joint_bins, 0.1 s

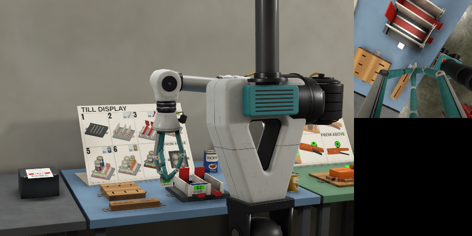R joints 94 22 -85 102 -91 96 86, 447 30 909, 1 -3 -100, -99 10 -2, 0, tips 0 -6 199, 4 4 199, -4 4 199. Torso joints 292. Base. Camera -892 672 1298, 89 -44 -14, -45 -89 2

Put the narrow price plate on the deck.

130 139 127 135 129 130 124 25 128 128 128 128 128 128 128 128 128 128 128 128 128
